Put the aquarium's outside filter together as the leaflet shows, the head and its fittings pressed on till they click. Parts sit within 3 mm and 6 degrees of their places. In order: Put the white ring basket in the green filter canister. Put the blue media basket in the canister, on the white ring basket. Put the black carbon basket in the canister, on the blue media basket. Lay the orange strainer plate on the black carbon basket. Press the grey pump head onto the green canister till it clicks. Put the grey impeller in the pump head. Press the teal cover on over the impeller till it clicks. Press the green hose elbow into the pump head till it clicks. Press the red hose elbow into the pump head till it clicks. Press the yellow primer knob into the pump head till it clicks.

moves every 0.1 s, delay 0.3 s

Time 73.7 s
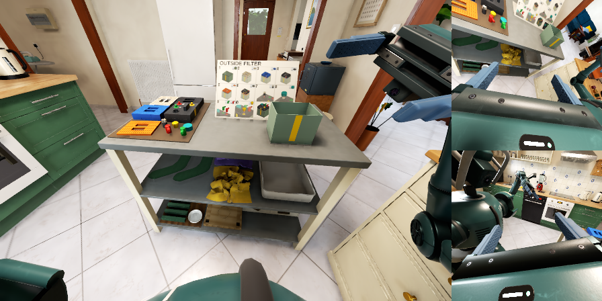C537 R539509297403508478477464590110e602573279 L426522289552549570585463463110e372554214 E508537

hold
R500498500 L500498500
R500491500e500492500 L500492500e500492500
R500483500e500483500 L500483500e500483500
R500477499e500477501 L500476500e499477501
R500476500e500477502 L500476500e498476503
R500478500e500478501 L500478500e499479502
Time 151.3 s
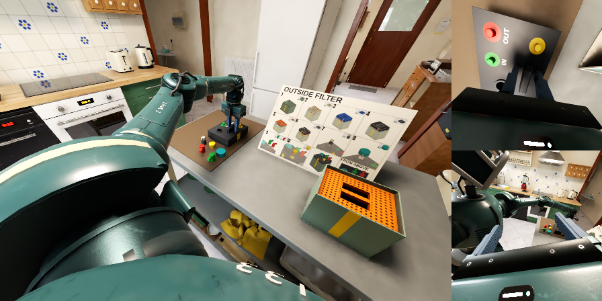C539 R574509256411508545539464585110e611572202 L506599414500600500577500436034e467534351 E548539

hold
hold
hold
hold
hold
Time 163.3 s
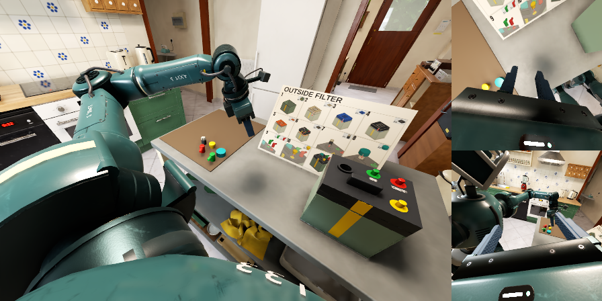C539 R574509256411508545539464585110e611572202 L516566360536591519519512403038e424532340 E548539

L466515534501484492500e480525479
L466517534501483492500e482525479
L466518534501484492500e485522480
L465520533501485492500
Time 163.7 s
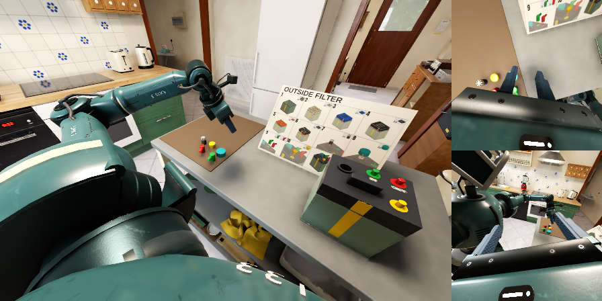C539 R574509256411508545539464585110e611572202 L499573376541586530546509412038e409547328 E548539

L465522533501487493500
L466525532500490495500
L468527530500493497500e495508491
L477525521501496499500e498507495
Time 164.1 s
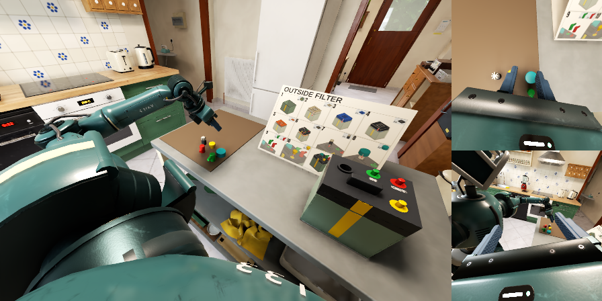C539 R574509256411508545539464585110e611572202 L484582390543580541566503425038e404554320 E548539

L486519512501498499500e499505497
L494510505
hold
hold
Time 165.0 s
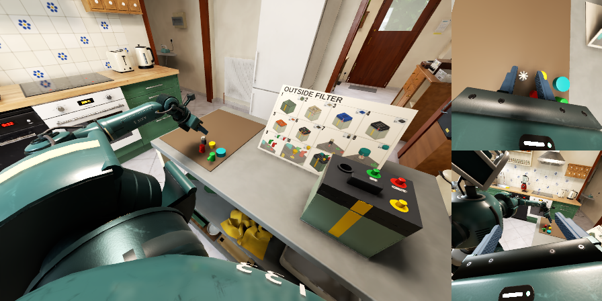C539 R574508256411508545539464585110e611572203 L471594401543578546573500431038e402557317 E548539

L500506502
L501506501
L500505501
L500505500
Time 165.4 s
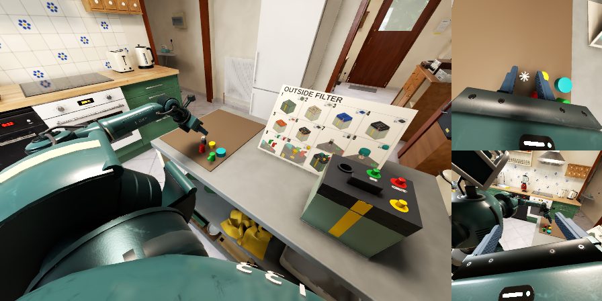C539 R574508256411508545539464585110e611572203 L471596402543578545573500431038e402556318 E548539

L500506500
L500506500
L500506500
L500505500
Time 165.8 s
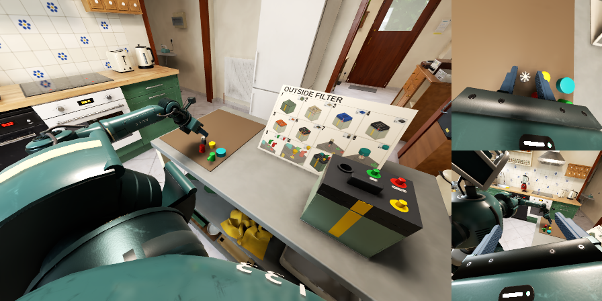C539 R574508256411508545539464585110e611572203 L471599403543578546573500431038e402556318 E548539

L500505500
L500506500
L500506500
hold
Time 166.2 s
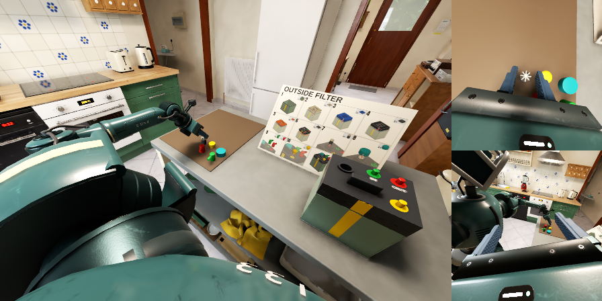C539 R574508256411508545539464585110e611572203 L471601403543578546573500431038e402556318 E548539

L500501500
L500500500500500500497
hold
L500500500500500500497
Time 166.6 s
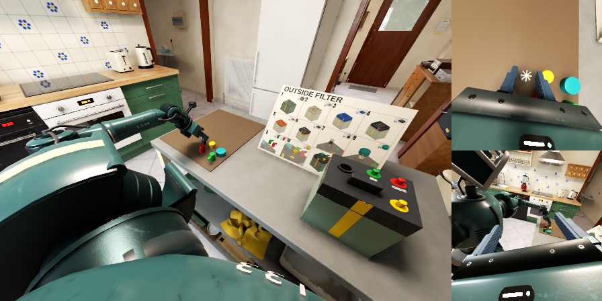C539 R574508256411508545539464585110e611572203 L471602403543578546573500431038e402556318 E548539

hold
L500500500500500500497
hold
L500500500500500500497
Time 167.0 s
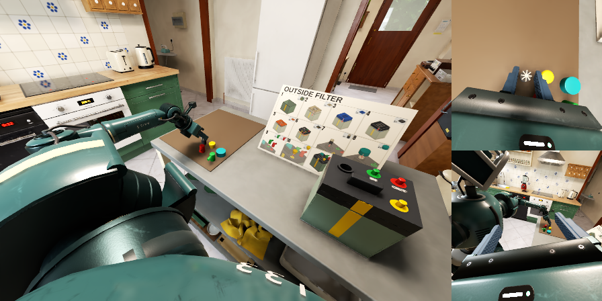C539 R574508256411508545539464585110e611572203 L471603403543578546573500431032e402556318 E548539

hold
L500500500500500500497
hold
L500500500500500500497
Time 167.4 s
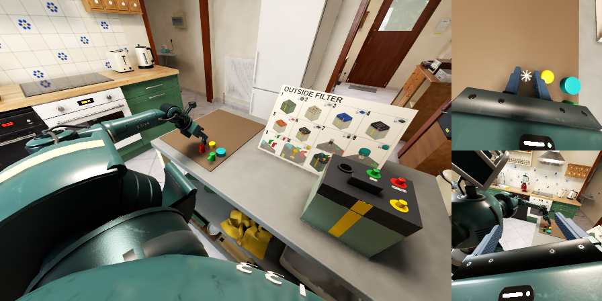C539 R574508256411508545539464585110e611572203 L471603403543578546573500431026e402556318 E548539

hold
L500500500500500500497
hold
L500500500500500500497
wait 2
L501489500
L504477500
L516468501
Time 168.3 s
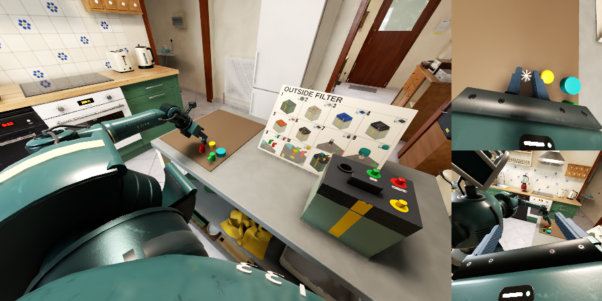C539 R574508256411508545539464585110e611572203 L471603403543578546573500431022e402556318 E548539

L530466502
L542468501
L547472498
L548476495
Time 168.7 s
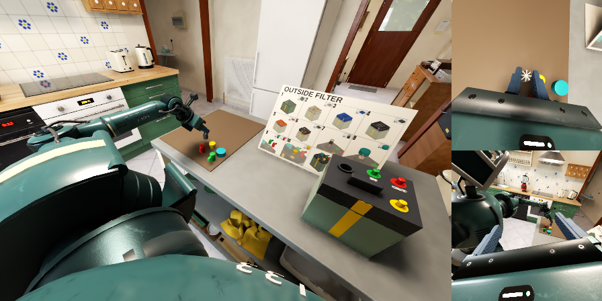C539 R574508256411508545539464585110e611572203 L478591403543578546573500431022e405552322 E548539

L549478493
L550479490499499500500
L550481487
L549482484500500500500e532474519
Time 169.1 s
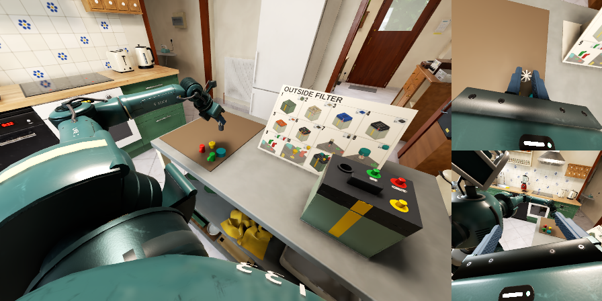C539 R574508256411508545539464585110e611572203 L496581402543578546573500431022e412545331 E548539

L548483482e533471516
L547482479e532473513
L546484476
L545485473
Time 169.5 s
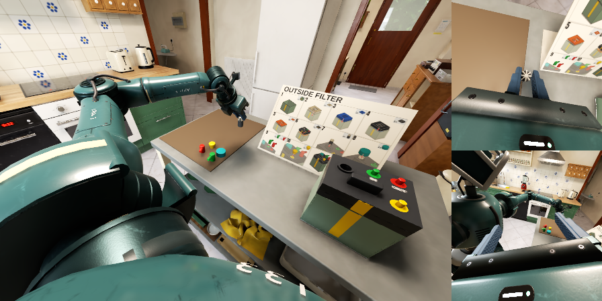C539 R574509256411508545539464585110e611572202 L520572396542578546573500432022e428531342 E548539

L543485470500499500500
L541485467
L539486465e536477501
L537487462
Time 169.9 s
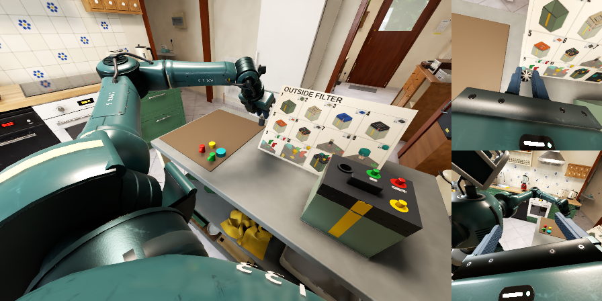C539 R574509256411508545539464585110e611572202 L540565384542578546574500433022e443521346 E548539

L535487460
L532489457
L529489456e535481492
L527490454499500500500e535480490
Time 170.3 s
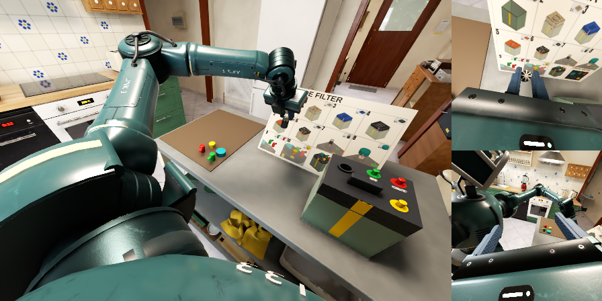C539 R574508256411508545539464585110e611572203 L556559368542578547574500433022e459512346 E548539

L524491452e534481488
L521494450
L519494449500500500500
L515496449
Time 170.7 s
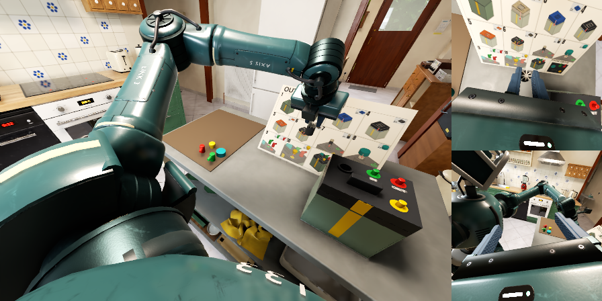C539 R574509256411508545539464585110e611572202 L568555349542578546574500433022e473504342 E548539

L512500450
L508505461500500500500
L504509475
L501507488
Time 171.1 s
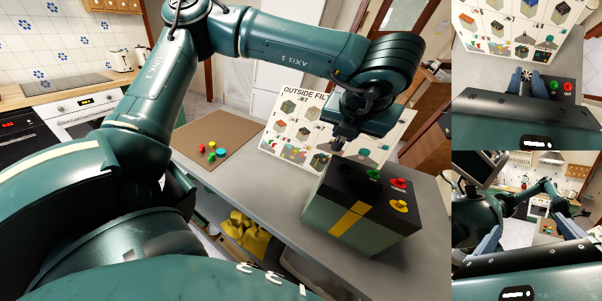C539 R574509256411508545539464585110e611572202 L575553327542578546574500433022e487499335 E548539

hold
hold
hold
L500501500
